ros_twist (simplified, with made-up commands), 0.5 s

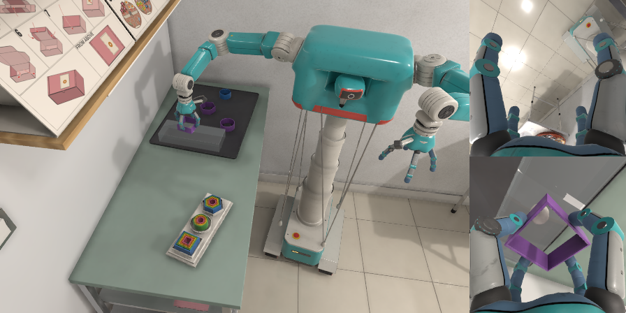R 238 -649 971, 0 0 -100, 100 -7 0, 69, tips 0 -42 123, 41 0 123, 0 41 123, -41 0 123. L 474 213 1223, 0 0 -100, 0 -100 0, 126, tips 0 73 123, 73 0 123, 0 -73 123, -73 0 123. Base. Camera 1317 -55 1929, -68 -23 -69, -33 95 1

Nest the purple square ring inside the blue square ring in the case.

right_twist: {linear: {x: 0.196, y: 0.138, z: 0.000}, angular: {x: 0.00, y: -0.01, z: -0.02}}
right_gripper: {position: 0.054}
right_thumb: {thumb_x: 0.000, thumb_y: 0.000, thumb_z: 0.000}
right_index: {index_x: 0.000, index_y: 0.000, index_z: 0.000}
right_middle: {middle_x: 0.000, middle_y: 0.000, middle_z: 0.000}
right_ring: {ring_x: 0.000, ring_y: 0.000, ring_z: 0.000}
left_twist: {linear: {x: 0.001, y: 0.000, z: 0.000}, angular: {x: 0.00, y: 0.00, z: 0.00}}
left_gripper: {position: 0.126}
left_thumb: {thumb_x: 0.000, thumb_y: 0.000, thumb_z: 0.000}
left_index: {index_x: 0.000, index_y: 0.000, index_z: 0.000}
left_middle: {middle_x: 0.000, middle_y: 0.000, middle_z: 0.000}
left_ring: {ring_x: 0.000, ring_y: 0.000, ring_z: 0.000}
cmd_vel: {linear: {x: 0.000, y: 0.000}, angular: {z: 0.000}}
